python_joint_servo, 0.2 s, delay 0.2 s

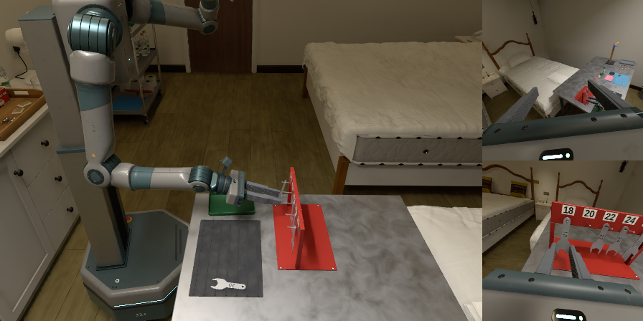R joints -12 3 19 106 -154 24 -19, 580 -424 67, 94 -16 -29, -17 -99 0, 33. L joints 66 31 -27 133 -110 79 29, 554 34 610, 51 -78 -35, -83 -56 4, 128. Torso joints 850. Camera 332 -1286 833, 12 81 -57, 99 -15 0
right.servo_j([-0.205, 0.059, 0.338, 1.854, -2.695, 0.419, -0.336])
right.gripper.move(0.033)
left.servo_j([1.156, 0.546, -0.480, 2.321, -1.911, 1.387, 0.508])
left.gripper.move(0.128)
torso.move(0.850)

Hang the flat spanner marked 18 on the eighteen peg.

right.servo_j([-0.180, 0.047, 0.350, 1.834, -2.673, 0.426, -0.376])
right.gripper.move(0.001)
left.servo_j([1.157, 0.546, -0.479, 2.321, -1.910, 1.388, 0.509])
